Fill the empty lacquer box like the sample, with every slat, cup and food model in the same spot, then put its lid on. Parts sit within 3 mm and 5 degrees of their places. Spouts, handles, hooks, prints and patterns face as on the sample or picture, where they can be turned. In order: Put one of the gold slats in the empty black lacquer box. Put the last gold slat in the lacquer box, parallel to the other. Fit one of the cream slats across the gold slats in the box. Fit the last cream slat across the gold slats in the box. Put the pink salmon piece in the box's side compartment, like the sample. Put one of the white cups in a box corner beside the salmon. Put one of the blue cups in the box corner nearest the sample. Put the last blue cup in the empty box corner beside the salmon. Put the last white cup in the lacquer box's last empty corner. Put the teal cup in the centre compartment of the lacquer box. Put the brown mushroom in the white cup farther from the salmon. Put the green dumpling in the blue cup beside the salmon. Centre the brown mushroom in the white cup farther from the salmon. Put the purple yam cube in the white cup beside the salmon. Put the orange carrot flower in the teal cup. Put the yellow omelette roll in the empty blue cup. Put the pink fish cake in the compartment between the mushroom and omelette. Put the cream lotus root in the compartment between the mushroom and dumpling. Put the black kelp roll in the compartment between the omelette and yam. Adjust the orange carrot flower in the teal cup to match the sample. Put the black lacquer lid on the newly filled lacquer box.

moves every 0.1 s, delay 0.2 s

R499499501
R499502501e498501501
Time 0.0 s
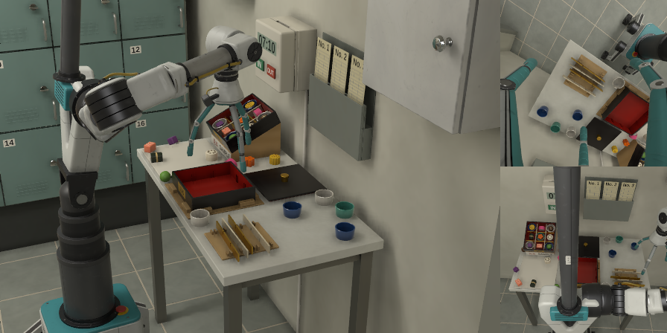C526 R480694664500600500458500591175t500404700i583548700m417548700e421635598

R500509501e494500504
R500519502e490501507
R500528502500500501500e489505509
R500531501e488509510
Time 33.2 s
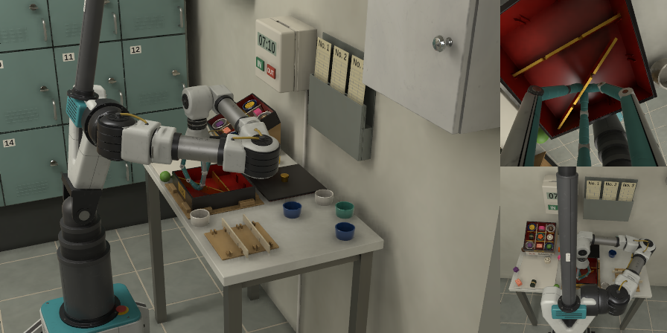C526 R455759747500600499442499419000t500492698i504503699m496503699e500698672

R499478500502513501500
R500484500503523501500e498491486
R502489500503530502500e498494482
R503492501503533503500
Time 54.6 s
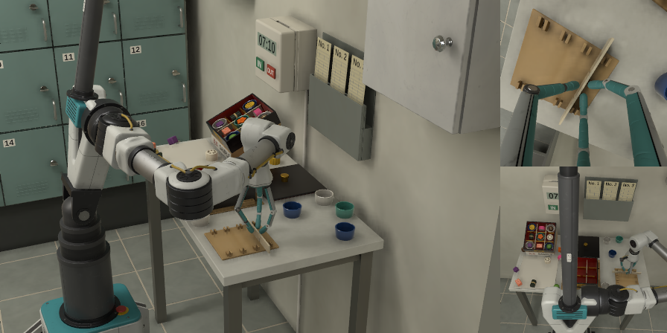C526 R500761683500600499593500536018t500485700i513508700m487507700e458692605

hold
Rt500503500i497498500m503498500
Rt500505500i495497500m505497500
Rt500505500i495497500m505497500
Rt500506500i495497500m505497500
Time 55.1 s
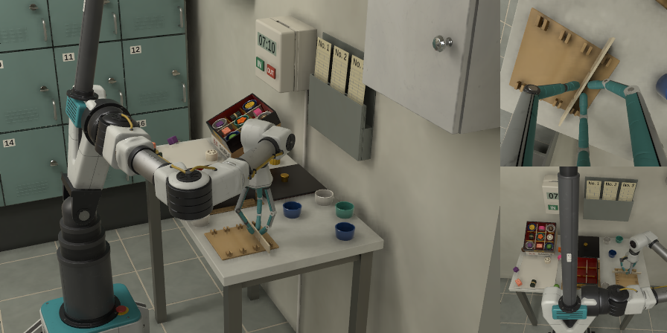C526 R500762683500600499593500536014t500486700i512507700m489506700e458692605

Rt500506500i495497500m505497500
Rt500500499i499499499m505497499
Rt500507497i493495496m507495496
Rt500517493i482488491m517488491
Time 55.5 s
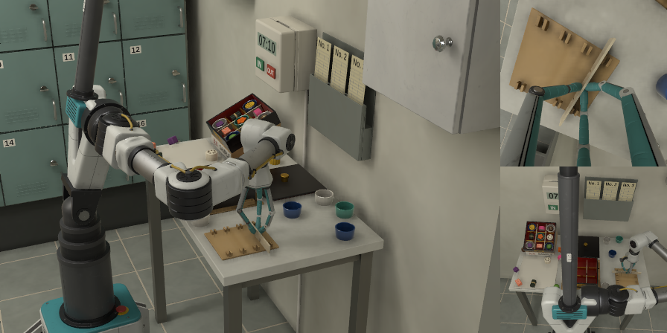C526 R500762683500600499593500536004t500491701i507505700m494505701e458692605

Rt500525489i472483485m525483485
Rt500526488i472482484m527482484
Rt500525489i472482484
R499493501t500524490m528482484
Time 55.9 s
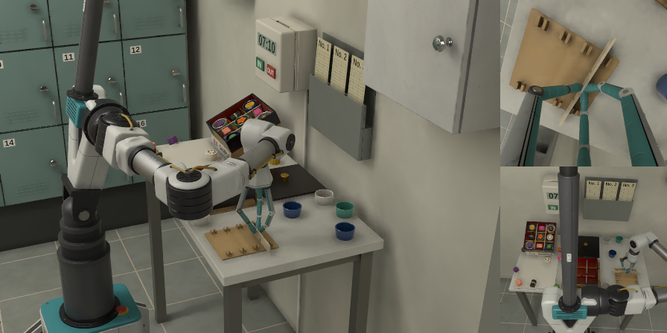C526 R500762683500600499593500536000t500493698i504504699m496504699e458692605

R498485501i472482484
R496471506500502500500
R492460513500506500500
R486457528500516500500e521496515
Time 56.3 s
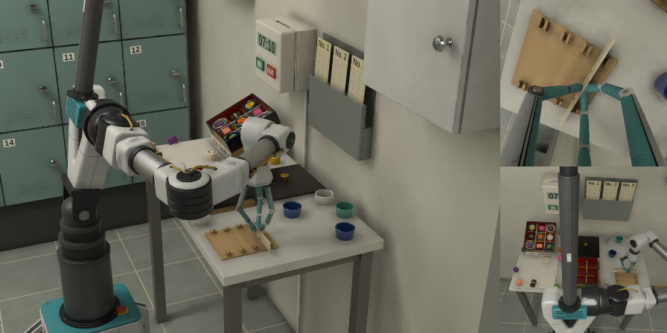C526 R500759683500600499593500536000t500493698i504504699m496504699e458692605

R478461543499526501500e533495525
R472470556499535501500e543498536
R468479563498540501500e549499546
R466487566499542501500e548500551
